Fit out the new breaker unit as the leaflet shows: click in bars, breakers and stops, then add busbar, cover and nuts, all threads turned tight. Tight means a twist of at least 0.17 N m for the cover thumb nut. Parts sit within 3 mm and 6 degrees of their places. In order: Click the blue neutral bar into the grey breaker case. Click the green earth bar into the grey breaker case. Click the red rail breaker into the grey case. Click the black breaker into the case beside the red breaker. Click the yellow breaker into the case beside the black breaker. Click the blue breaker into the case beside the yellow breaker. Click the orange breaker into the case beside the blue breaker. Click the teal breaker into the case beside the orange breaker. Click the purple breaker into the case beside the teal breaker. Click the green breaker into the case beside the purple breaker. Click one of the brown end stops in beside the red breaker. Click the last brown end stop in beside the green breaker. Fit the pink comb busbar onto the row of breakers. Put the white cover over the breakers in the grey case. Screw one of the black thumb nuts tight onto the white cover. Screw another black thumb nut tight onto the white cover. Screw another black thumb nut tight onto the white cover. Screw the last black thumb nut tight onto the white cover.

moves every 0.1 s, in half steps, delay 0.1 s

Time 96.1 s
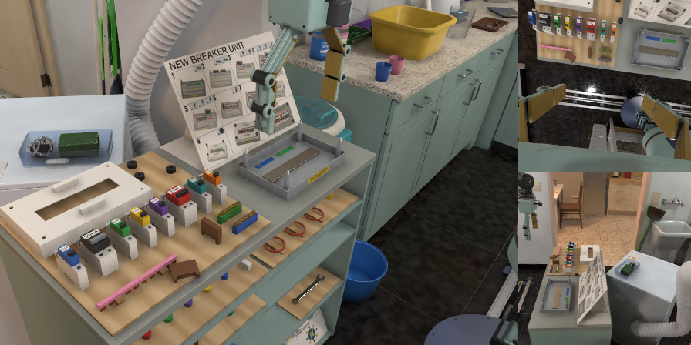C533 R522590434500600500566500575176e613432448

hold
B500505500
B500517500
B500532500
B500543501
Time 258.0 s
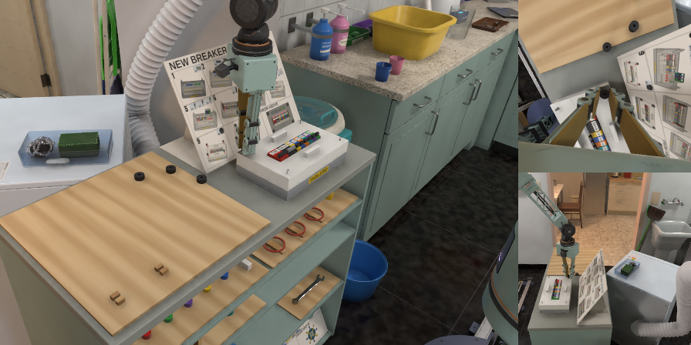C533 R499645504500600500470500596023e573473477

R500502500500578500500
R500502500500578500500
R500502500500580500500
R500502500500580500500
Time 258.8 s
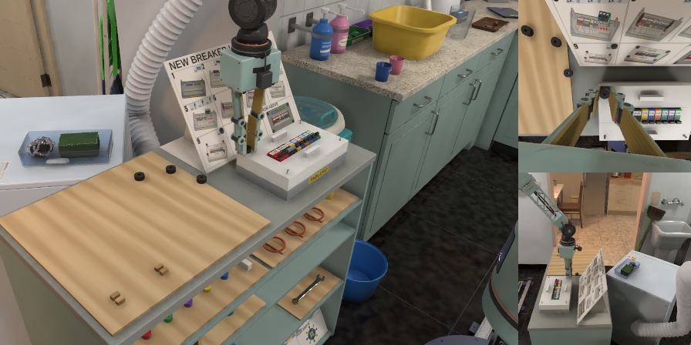C533 R499646504500600500580500560023e573473477

R500502500499580502500
R499502502498578499500
R500502500500578500500
R500502500500580500500
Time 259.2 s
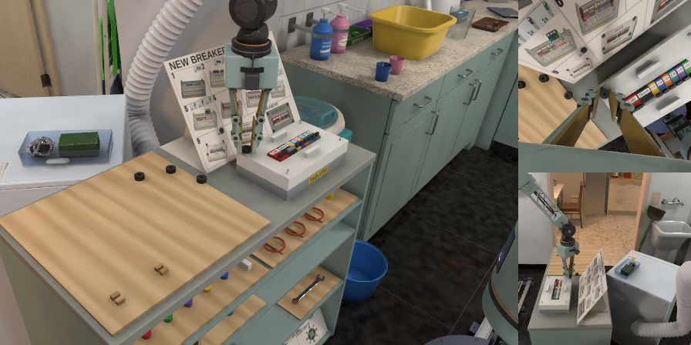C533 R499646504500600500600500495023e573473477

R500502500500580500500
R500502500499578502500
R500502500499578502500
R500502500500578500500
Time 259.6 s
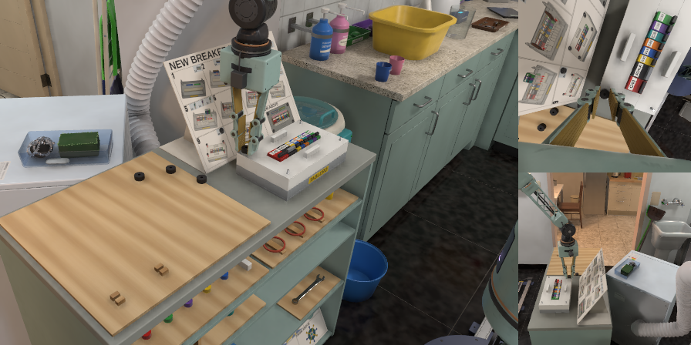C533 R499646504500600500579501439023e573473477

R500502500500580500500
R500502500500580500500
R500502500498576499500
R500502500500568500500
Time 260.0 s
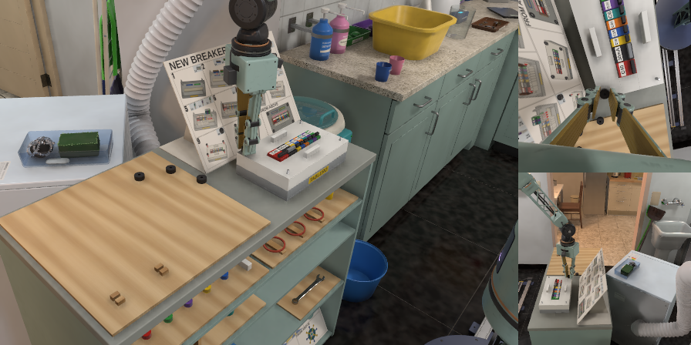C533 R499646504500600500529500404023e573473477

R500502500500556500500
R500502500500540500500
R500502500500524500510
R500502500500510500500
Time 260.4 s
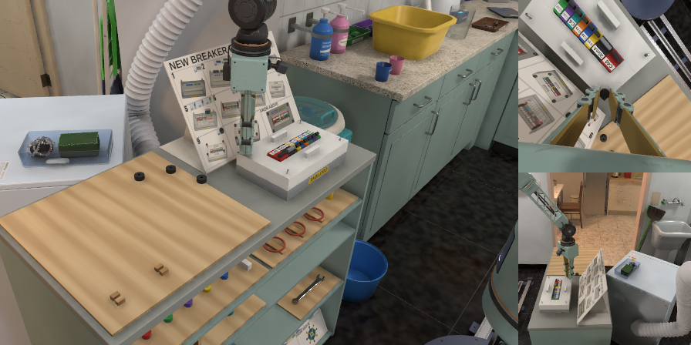C533 R499646504500600500492500400023e573473477

hold
hold
hold
hold
R500500500500466500500
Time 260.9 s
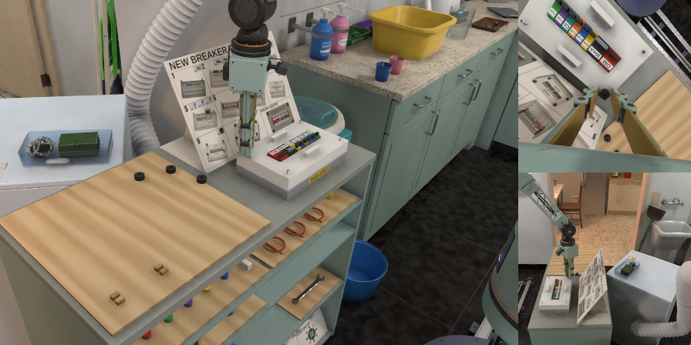C533 R499646504500600500489500401033e573473477

R500500500500432500500
R500500500500420500500
R500500500500420500500
R500500500500422500500
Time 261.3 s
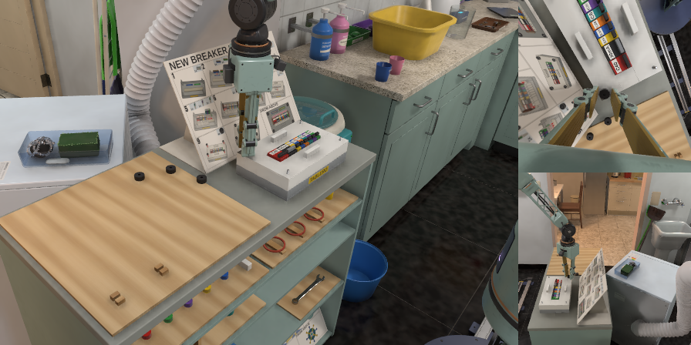C533 R499646504500600500537500407033e573473477

R500500500500420500500
R500500500500420500500
R500500500500422500500
R500500500500422500500
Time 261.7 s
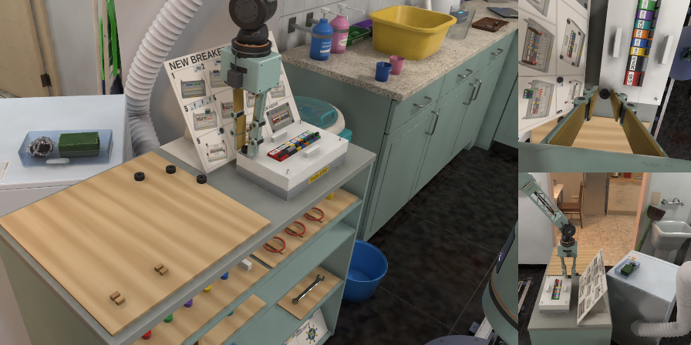C533 R499646504500600500584500446033e573473477

R500500500500420500500
R500500500500420500500
R500500500500422500500
R500500500500422500500
